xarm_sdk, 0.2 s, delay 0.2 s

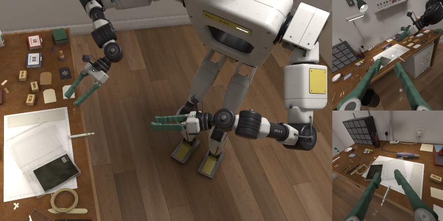R 653 -406 215, 84 -22 -49, -25 -97 0, 42. L 629 -29 298, 37 -87 -32, -87 -20 -45, 42. Camera 1369 333 1386, -58 -26 -77, -50 86 9
right.set_servo_cartesian([653.4, -405.9, 214.6, -179.8, -60.6, -14.7])
right.set_gripper_position(290)
left.set_servo_cartesian([629.5, -29.3, 298.3, -125.1, -56.3, -127.0])
left.set_gripper_position(290)

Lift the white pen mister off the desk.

right.set_servo_cartesian([659.7, -384.9, 222.8, -179.2, -60.8, -19.0])
left.set_servo_cartesian([638.7, -54.8, 297.1, -126.8, -55.9, -128.5])
